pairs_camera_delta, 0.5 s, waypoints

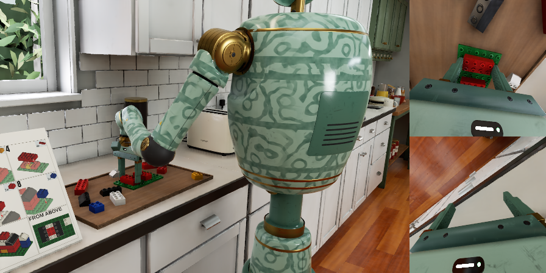R 352 34 1666, -4 97 22, -86 8 -50, 110. L -263 143 1275, -4 97 23, -84 -15 52, 63. Base. Camera 1374, 4 -97 -22

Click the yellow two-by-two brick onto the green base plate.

R: position x=+0 y=+0 z=+0 | L: position x=+2 y=-13 z=-3 rotation rx=+0.0 ry=-0.2 rz=-0.1 grip=+12 | base forward=+0 left=+0 turn_left=+0.0
